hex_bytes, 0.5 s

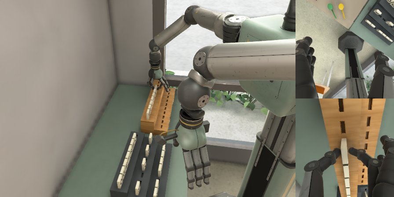R 33 874 1355, 2 100 1, 98 -1 -19, 15, tips 0 -17 144, 23 79 144, 0 16 146, -23 81 144. L 99 546 456, 0 100 0, -31 0 95, 126, tips 0 76 145, 23 -74 147, 0 -74 147, -23 -74 147. Base. Camera 1796, -1 58 82, 100 2 0

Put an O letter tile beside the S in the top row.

75683A568800800800D6D80080080E8008F176E8007F08028008F97617FB7FF7FE800800800000800800800800800800800800800800800800800800800
